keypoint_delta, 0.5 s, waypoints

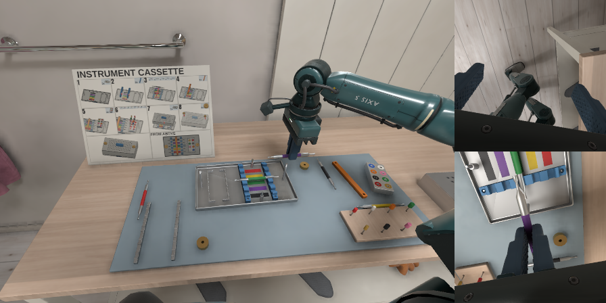R 175 374 432, 0 100 1, -10 -1 99, 8. L -487 329 8, -1 100 0, 30 0 95, 110. Base. Camera 1311, 0 65 76, 100 0 0

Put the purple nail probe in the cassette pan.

R415548466500500506502500491 L500500500 B500500500
